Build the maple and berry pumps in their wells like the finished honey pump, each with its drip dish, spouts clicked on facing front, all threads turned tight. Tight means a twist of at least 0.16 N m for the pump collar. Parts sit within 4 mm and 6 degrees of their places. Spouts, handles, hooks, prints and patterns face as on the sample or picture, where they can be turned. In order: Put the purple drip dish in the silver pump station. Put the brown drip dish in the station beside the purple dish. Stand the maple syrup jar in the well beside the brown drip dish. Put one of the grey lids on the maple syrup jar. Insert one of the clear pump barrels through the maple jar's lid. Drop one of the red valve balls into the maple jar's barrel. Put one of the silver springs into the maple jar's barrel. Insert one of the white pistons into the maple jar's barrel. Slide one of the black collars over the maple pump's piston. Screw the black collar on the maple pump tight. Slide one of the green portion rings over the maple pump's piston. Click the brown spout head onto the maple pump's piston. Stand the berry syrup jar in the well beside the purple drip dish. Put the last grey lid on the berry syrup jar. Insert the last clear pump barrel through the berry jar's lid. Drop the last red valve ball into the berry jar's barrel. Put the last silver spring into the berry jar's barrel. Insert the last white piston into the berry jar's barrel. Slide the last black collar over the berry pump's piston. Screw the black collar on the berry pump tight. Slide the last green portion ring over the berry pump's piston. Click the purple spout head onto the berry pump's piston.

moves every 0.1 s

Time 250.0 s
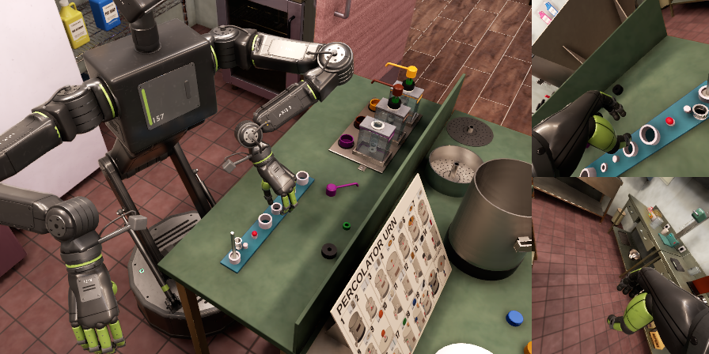C547 R429702346500600500530500405050t515514624i521579625m504580625r488580622l473582609e351664400 L506745454502600499422502563033t515477624i524430625m506429625r490460566l478461559e544670511

L462512474
L469510479e478511462
L475507484500501500500
L484504489
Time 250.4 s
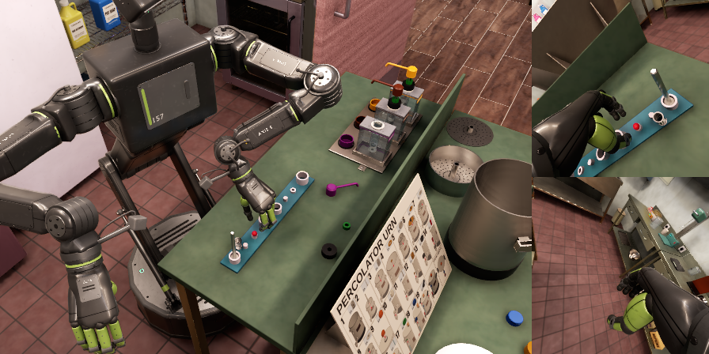C547 R429702346500600500530500405050t515514624i521579625m504580625r488580622l473582609e351664400 L491750443502600500423501564033t515477624i524430625m506429625r490460566l478461559e535675494

L490502494
L495500498
hold
hold
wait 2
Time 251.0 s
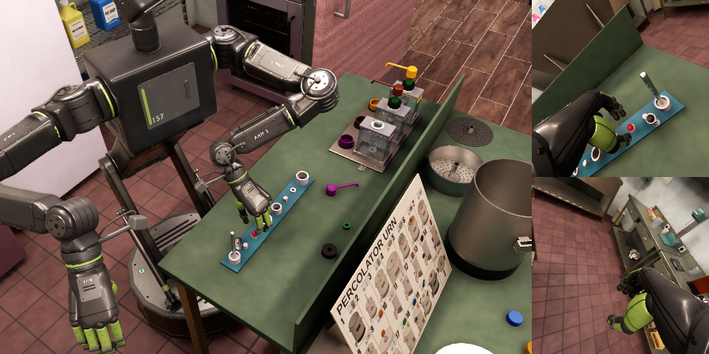C547 R429702346500600500530500405050t515514624i521579625m504580625r488580622l473582609e351664400 L489751442501600500423501564033t515477624i524430625m506429625r490460566l478461559e533677492

L502500502
hold
hold
hold
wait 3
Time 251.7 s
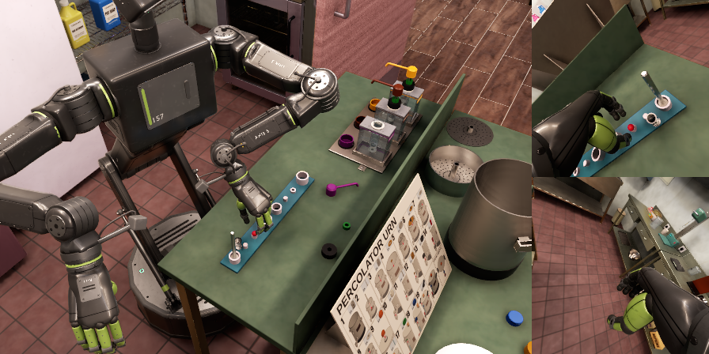C547 R429702346500600500530500405050t515514624i521579625m504580625r488580622l473582609e351664400 L490751442501600500424501564033t515477624i524430625m506429625r490460566l478461559e534677492

L501504502499500500500t500499500m500501500
L500510502
L500514502
L500514501
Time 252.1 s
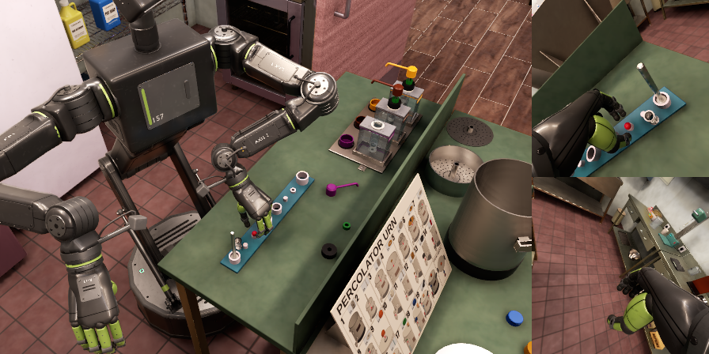C547 R429702346500600500530500405050t515514624i521579625m504580625r488580622l473582609e351664400 L490756442502600499423502564032t515476624i524430625m506430625r490460566l478461559e533680492

L500512501
L500510501e498505498
Le498499497
hold
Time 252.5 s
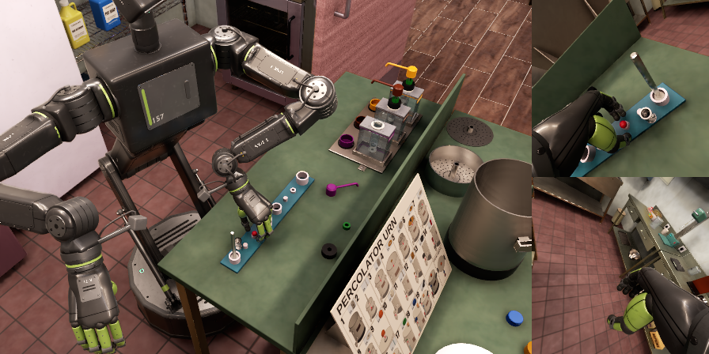C547 R429703346500600500530500405050t515514624i521579625m504580625r488580622l473582609e351664400 L490760442502600499423502564031t515476624i524430625m506430625r490460566l478461559e533682491

hold
Lt500495500i500504500m500504500
hold
Lt500495500i500504500m500504500
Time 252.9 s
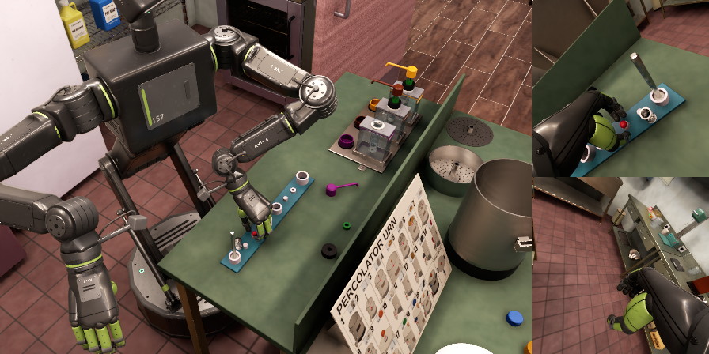C547 R429702346500600500530500405050t515514624i521579625m504580625r488580622l473582609e351664400 L490759442502600499423502564024t515472624i524433625m506433625r490460566l478461559e533682491

Lt500495500i500504500m500504500
Lt500496500i500504500m500504500
Lt500496500i500504500m500504500
Lt500495500i500504500m500504500
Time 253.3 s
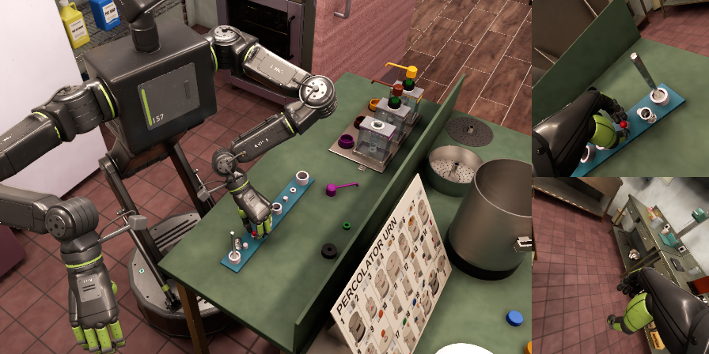C547 R429702346500600500530500405050t515514624i521579625m504580625r488580622l473582609e351664400 L490759442502600499423502564016t515468625i524437625m506438625r490460566l478461559e533682491

Li500504500m500504500
Lt500495500i500505500m500504500
Lt500500499i500503500m500504500
Lt500497499i500501500m500501500
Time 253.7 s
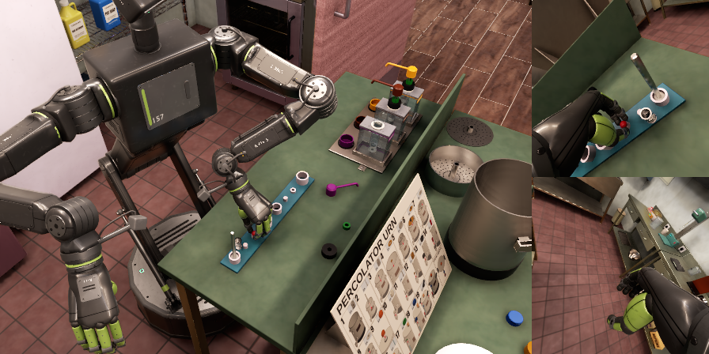C547 R429702346500600500530500405050t515514624i521579625m504580625r488580622l473582609e351664400 L490759442502600499423502564010t515465625i524441626m506441626r490460566l478461559e533682491

Lt500493498i499502499m500502499r500500498l501499499
Lt501489497i499504498m500502498r500500497l501499497
Lm500503498
Lm500504498r500500497l501500497
Li499505499r500500497
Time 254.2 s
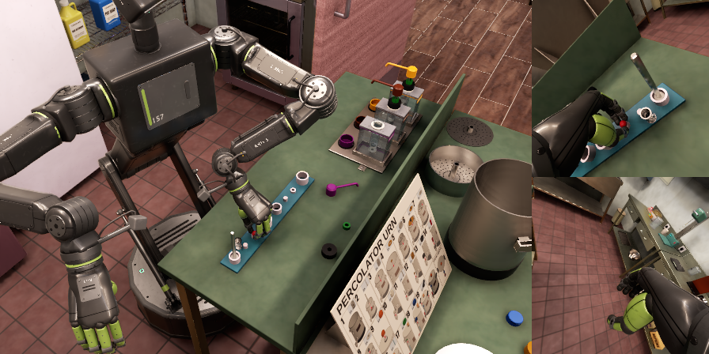C547 R429702346500600500530500405050t515514624i521579625m504580625r488580622l473582609e351664400 L490759442502600499423502564008t515464624i524440625m506441625r490460564l479460557e533682491

Lr500500497l500500498
Lr500500497l500500498
L500493501
L502486502i499505498r500499497l500499498
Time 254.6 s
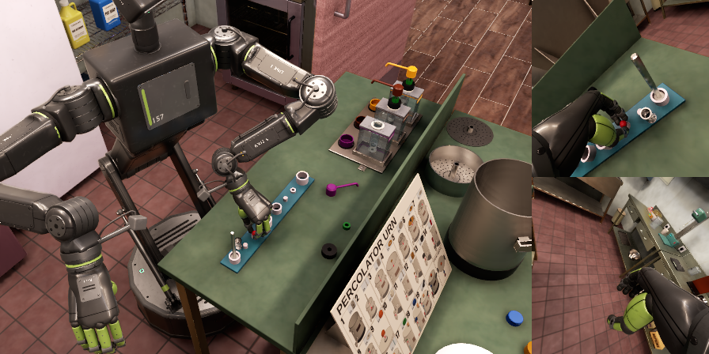C547 R429702346500600500530500405050t515514624i521579625m504580625r488580622l473582609e351664400 L490758442501600499424502564008t515464624i524440626m506441625r491460560l479460554e533681491

L509476507
L517469513
L528469521500499500500r499499498l500499499
L537475527e524477544
